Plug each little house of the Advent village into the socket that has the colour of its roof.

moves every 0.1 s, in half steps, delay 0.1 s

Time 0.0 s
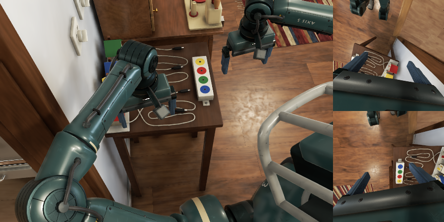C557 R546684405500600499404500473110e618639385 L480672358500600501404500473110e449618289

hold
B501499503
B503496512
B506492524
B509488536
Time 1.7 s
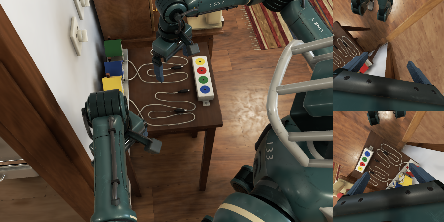C557 R494684406500600499438500422110e566639430 L467672330500600501437501422110e481618256

B510487540
B507490530
B504494518
hold
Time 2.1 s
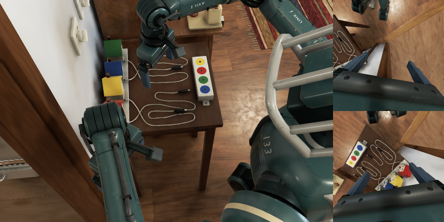C557 R484684403500600500447500415110e552639436 L467672324500600501446501416110e490618252

hold
hold
hold
hold
R500506500 L500506500
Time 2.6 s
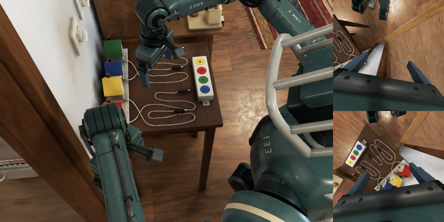C557 R484684402500600500447500415110e551639436 L467672324500600501447501415110e491618252

R500518500e500518500 L500518500e500518500
R500534500e500534500 L500534500e500536500
R500546500e500544500 L500544500e500544500
R500552500e499546502 L500552500e498544499
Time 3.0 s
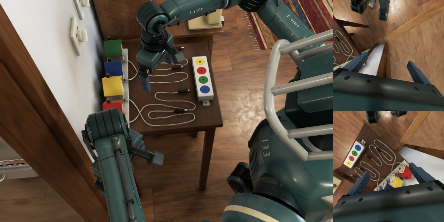C557 R484690402500600500447500415110e551643436 L467678324500600501447500415110e491622252

R500548500e499544502 L500548500e498542499
R500540500e500540500 L500540500e500540500
R500536500e500540500 L500536500e500540500
R500534500e501538498 L500534500e502538501
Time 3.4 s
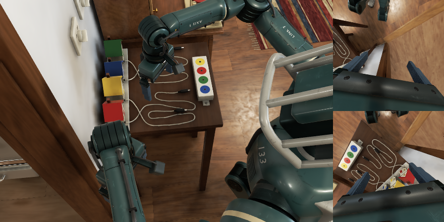C557 R484700403500600500447500415110e551653436 L467688324500600501447500415110e490631252

R500524500e500532496 L500524500e504534502
R500508500 L500508500
hold
L500500500
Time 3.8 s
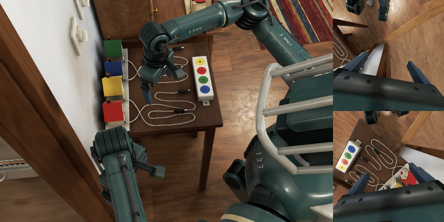C557 R484704403500600499447500415110e551660436 L467692324500600501447501415110e491638252

hold
hold
hold
R499502502500504500500
R500504504500510500500
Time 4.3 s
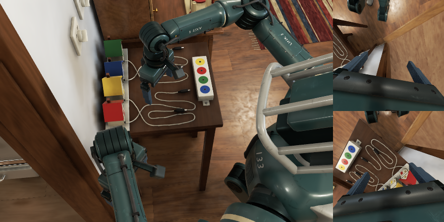C557 R484704403500600500447500415110e551659436 L467692324500600501447500415110e491638252

R503506508500518500500
R505508513500526500500
R505512518501534498500
R506514520501540498500e506512512
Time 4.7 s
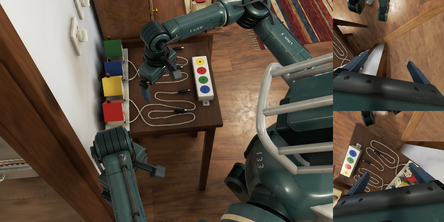C557 R485706405500600500434500425110e552660437 L467692324500600501447501415110e491638252

R508516521501548498500e508514515
R510518525501554498500e513510515
R511520528503560499500e515512516
R512522530503564499500e516516519
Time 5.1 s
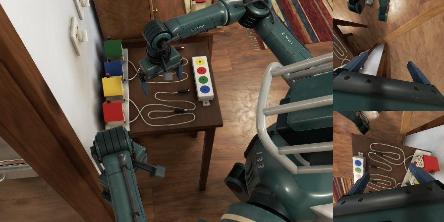C557 R487710410502600500410502456110e554662440 L467692324500600501447501415110e491638252

R513524533501568498500e516514519
R514526531501572498500e518514518
R516526532503574499500e518516518
R518526533505574498500e518516518
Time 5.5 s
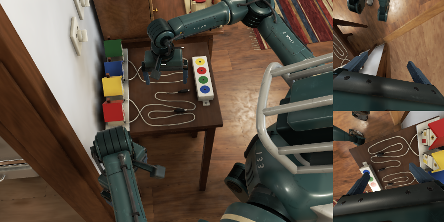C557 R490715417503600500400503508110e557665444 L467692324500600501447501415110e491638252

R518526531504572497500e516516517
R519526529504572497500e519514516
R517524528505570498500e520512514
R518524527504566500500e520510514
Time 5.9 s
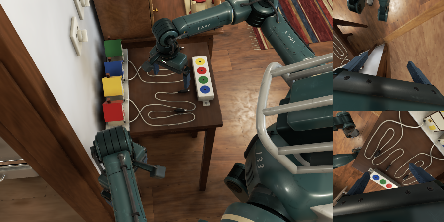C557 R494721424506600501420504560110e561669447 L467692324500600501447500415110e491638252

R517524524503562499500e518512513
R516520521504556497500e515514511
R515518520505550498500
R513516515504544500500
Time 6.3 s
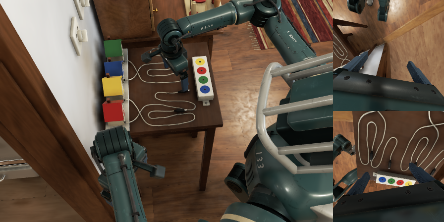C557 R498725429507600501455502589110e565671450 L467692324500600501447501415110e491638252

R512514512503538499500
R510510511503528499500
R507508508501520498500
R505504504500512500500
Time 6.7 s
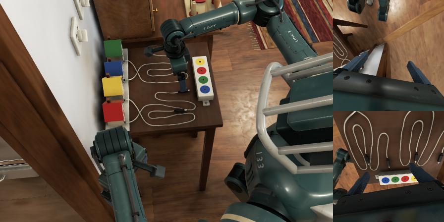C557 R500728432508600502480500598110e568673452 L467692324500600501447501415110e491638252

R501502503
hold
hold
R503512499501500498460
R505526498501500498460
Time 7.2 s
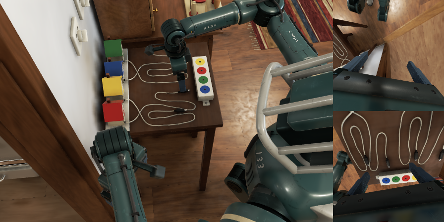C557 R500729432508600501483500599110e568673452 L467692324500600501447501415110e491638252

R507536499500500500460
R509542500500500500460
R510546498500500500460
R510544498500500500460
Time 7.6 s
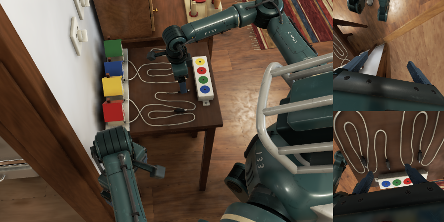C557 R502736432509600502484500599083e569676453 L467692324500600501447501415110e491638252

R509536500500500500460
R506528501500500500461
R503516499
R500506500
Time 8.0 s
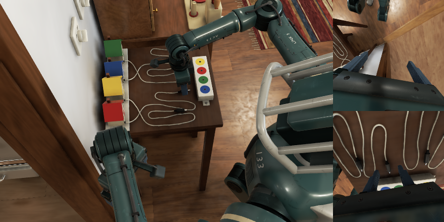C557 R504744432509600502484500599047e570680454 L467692324500600501447501415110e491638252

hold
R500500500
hold
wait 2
R500502500500500500495
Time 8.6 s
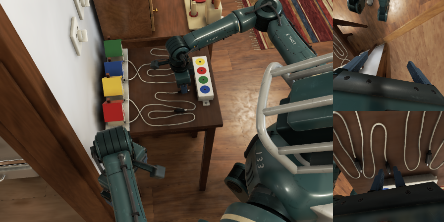C557 R504745432509600501484500599026e570680454 L467692324500600501447501415110e491638252

R500506500
R500510500499498502500
R501512498
R501512498
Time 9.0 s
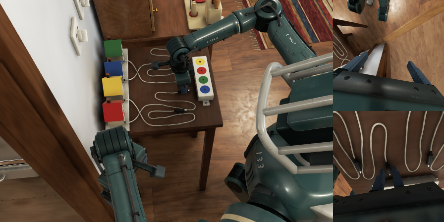C557 R504747432508600501483500599021e570681454 L467692324500600501447500415110e491638252

R500512500
R500512500
R500512500
R500510500
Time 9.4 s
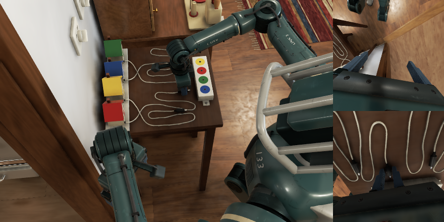C557 R504749432508600501483500598021e570682454 L467692324500600501447500415110e491638252

R500510500
R500512500
R500512500
R500500500
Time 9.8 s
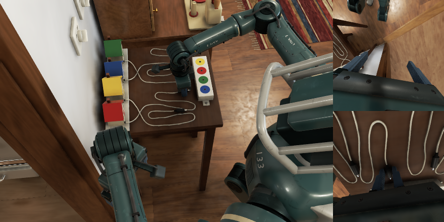C557 R504751432508600501483500598021e570683454 L467692324499600501447501415110e491638252

hold
hold
hold
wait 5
R500500500502500501479
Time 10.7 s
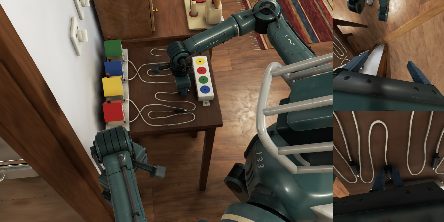C557 R504751432508600501483500598021e570683454 L467692324500600501447501415110e491638252

hold
hold
hold
hold
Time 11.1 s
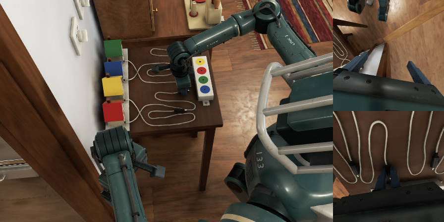C557 R504751432508600502483499598011e570683454 L467692324500600501447500415110e491638252

hold
R500490500498498504500
R500476500494498513500
R503464504491496523500
R504460506490494531500
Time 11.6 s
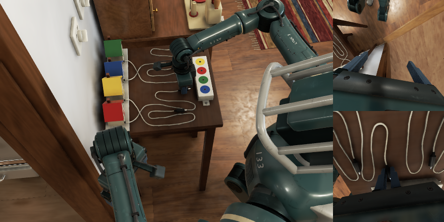C557 R504747432501600499482501598011e573682455 L467692324500600501447501415110e491638252

R506464510489494532500
R510470511488496534500
R513474515488494534500
R515474516488494534500
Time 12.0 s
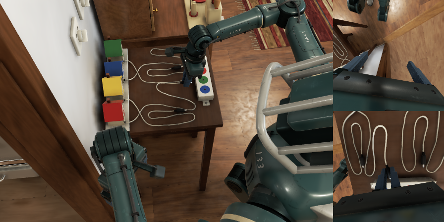C557 R506740434476597490477504597011e589683459 L467692324500600501447501415110e491638252

R513474515488494534500
R513474515488494534500
R515476516488494534500
R515476516488494534500
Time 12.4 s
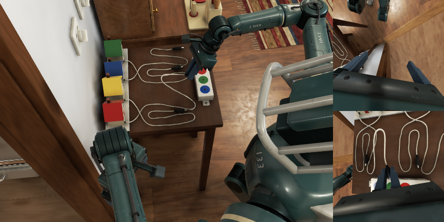C557 R509734438452586481471506596011e607687460 L467692324500600501447501415110e491638252

R515482516488494534500
R516490519488494534500
R517496519488494534500
R517498519488494534500
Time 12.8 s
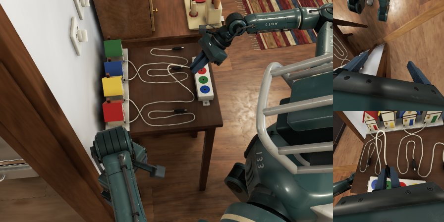C557 R512730441433568471465506594011e623690456 L467692324500600501447501415110e491638252

R517500519488494534500
R517500519489494532500
R519500520491494533500
R519500520490494535500
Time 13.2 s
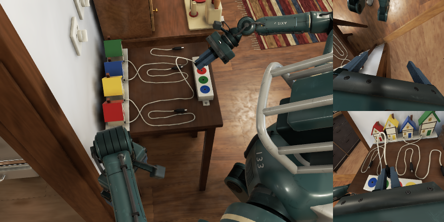C557 R516730446420546463460505592011e632691452 L467692324500600501447501415110e491638252

R516502517488494534500
R512506512490494535500
R507508508491494533500
R503508504492496527500
